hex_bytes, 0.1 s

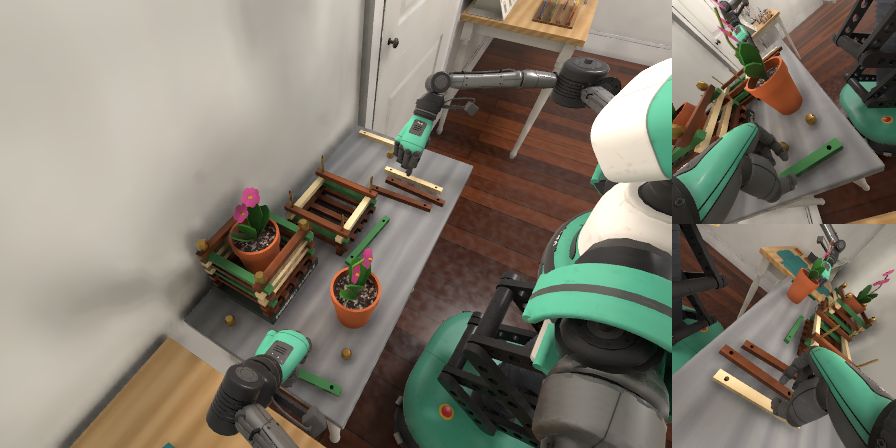R 209 654 703, -1 100 0, -52 -1 -85, 11, tips 15 28 124, 15 66 125, 7 43 74, -10 41 66, -22 39 60. L -73 672 180, 0 100 -1, -39 0 -92, 11, tips 15 -29 124, 15 -65 125, 6 -43 74, -10 -40 66, -21 -39 60. Base. Camera 1514, 0 79 61, 100 0 0

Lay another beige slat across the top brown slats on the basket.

8147E383C800800800E27800800800800800800800800800800800800800800800800800800800800800E2E800800800800800800800800800800800800800800800800800800
